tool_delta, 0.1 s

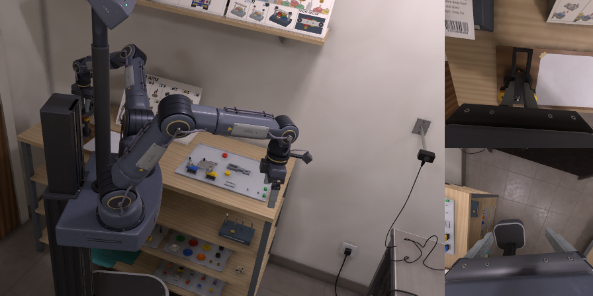R 247 776 1032, 0 100 0, 1 0 -100, 110. L -557 994 1846, 0 100 0, 94 0 -35, 17. Base. Camera 1136, 7 52 85, 99 -13 0

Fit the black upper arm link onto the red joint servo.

R500500500500500500500 L500500504500500500491 B500500500
